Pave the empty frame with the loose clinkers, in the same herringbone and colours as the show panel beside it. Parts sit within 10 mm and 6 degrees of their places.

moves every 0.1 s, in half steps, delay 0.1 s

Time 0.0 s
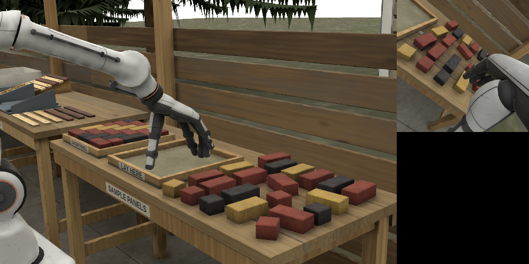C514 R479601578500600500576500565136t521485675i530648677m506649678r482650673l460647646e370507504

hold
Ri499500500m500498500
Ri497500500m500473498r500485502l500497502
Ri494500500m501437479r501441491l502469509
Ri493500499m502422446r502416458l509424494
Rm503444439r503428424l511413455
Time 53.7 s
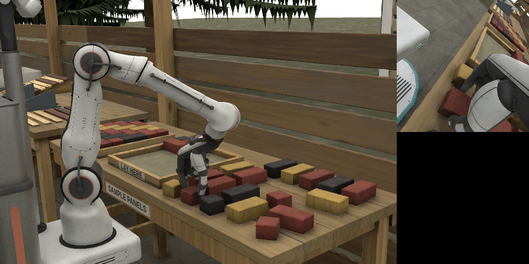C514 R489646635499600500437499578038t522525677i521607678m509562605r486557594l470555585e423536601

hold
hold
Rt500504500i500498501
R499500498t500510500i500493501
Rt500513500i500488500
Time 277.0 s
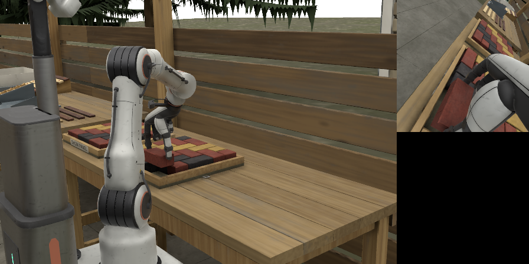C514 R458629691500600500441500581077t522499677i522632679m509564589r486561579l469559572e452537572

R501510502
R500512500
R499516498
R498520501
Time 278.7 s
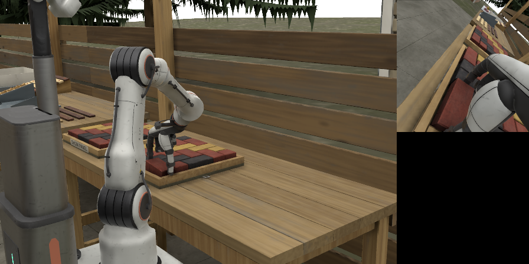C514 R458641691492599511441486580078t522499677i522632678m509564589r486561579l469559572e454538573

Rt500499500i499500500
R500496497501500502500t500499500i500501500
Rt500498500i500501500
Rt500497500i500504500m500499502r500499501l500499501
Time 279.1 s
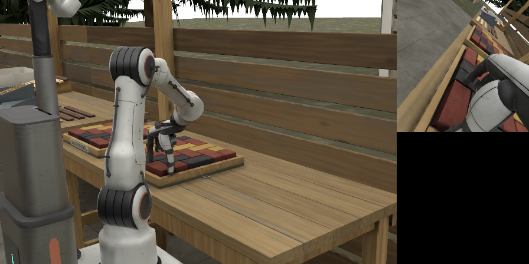C514 R458641691492599511441486580079t522498677i521633679m509564589r486561579l469559572e454538573

Rt500497500i500504500m500499508r500498506l501497504
Ri500503500m500499508r500498505l501496505
Ri500502500m500500509r500498509l501498507
Rm500500508
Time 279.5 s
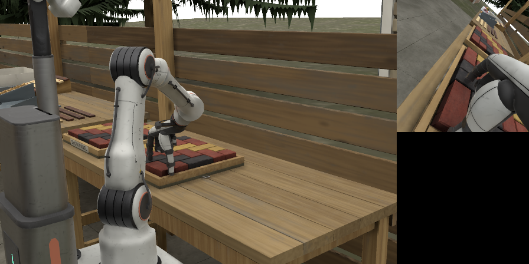C514 R458641691492599511441486580085t522494677i521638678m509563596r486558584l469556577e454538573

Rm500499507r500500505l501500503
Rm500499505r500500503l501500502
Rr500500503l500500502
R499496498t499498500i500502500l500500503
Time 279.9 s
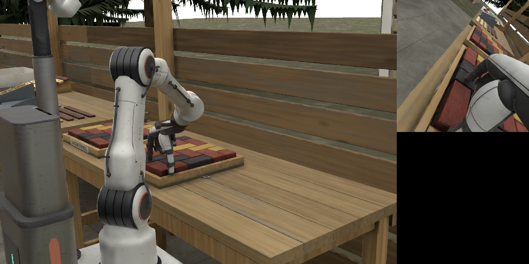C514 R458641691492599511441486580085t522494677i521639678m509562605r486558591l470556581e454538573

R499480498498500497500r500500502
R499460496494500495500l501500502
R502436486486500490500
R507420475481500487500
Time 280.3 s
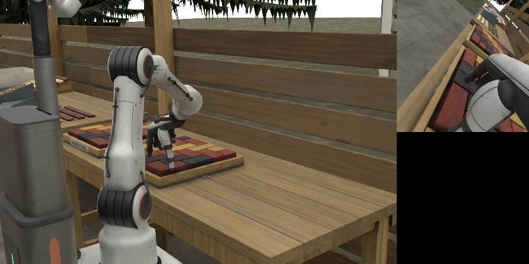C514 R458636690494600508441490580088t521492677i521641678m509562605r486558593l470556584e454537572

R516416453488500489500
R522424431t500496499i500504499
R522432426497500500500t501492498i501508498
R520444435
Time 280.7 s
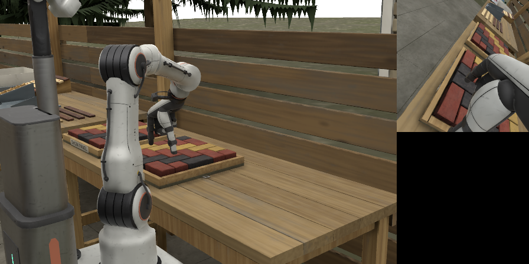C514 R462619679500600502441499581091t521490676i521643678m509562605r486558593l470556584e450535562

R515462455
R510474469i500502499
R506488484
hold
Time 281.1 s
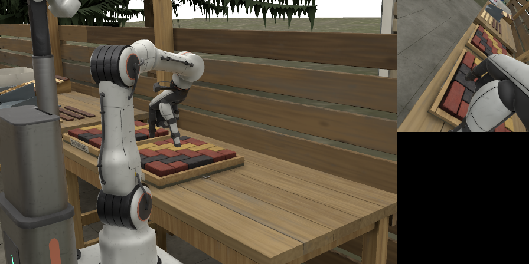C514 R465611671500600501441499581098t522484675i522645677m509562605r486558593l470556585e447535553

hold
hold
hold
hold
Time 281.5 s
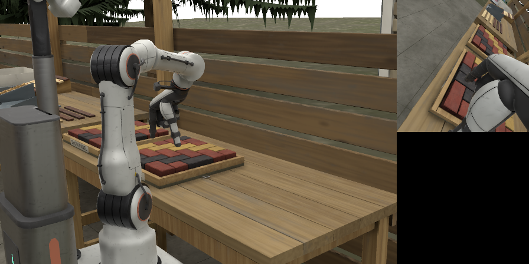C514 R465611670500600500441500581097t522484675i522643678m509562605r486558593l470556585e447535553

hold
hold
hold
hold
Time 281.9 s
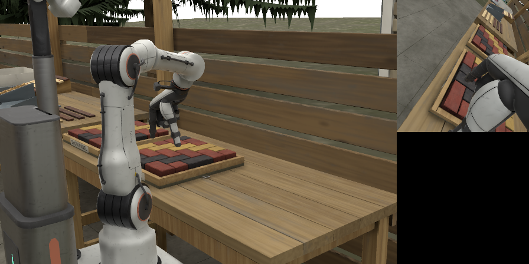C514 R465611670500600500441500581097t522484675i522643678m509562605r486558593l470556585e447535553

hold
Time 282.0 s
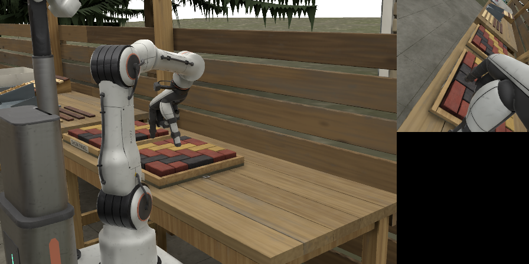C514 R465611670500600500441500581097t522484675i522643678m509562605r486558593l470556585e447535553

hold
hold
hold
hold
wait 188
done
